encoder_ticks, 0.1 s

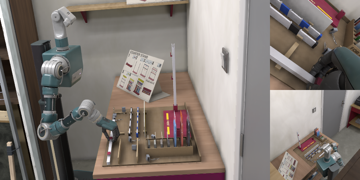R joints -4 22 22 124 43 -91 -18, 420 -284 29, 0 4 -100, 95 32 1, 9, tips 15 34 124, 21 58 125, 4 58 125, -13 57 122, -27 55 109. Torso joints 664. Base. Camera 1059 -1730 903, -30 88 -36, 95 29 -8
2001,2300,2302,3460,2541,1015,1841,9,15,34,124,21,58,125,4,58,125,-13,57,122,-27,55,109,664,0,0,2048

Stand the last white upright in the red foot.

2001,2301,2302,3461,2542,1013,1843,0,18,63,111,20,44,119,4,50,121,-12,52,120,-27,55,109,665,0,0,2048
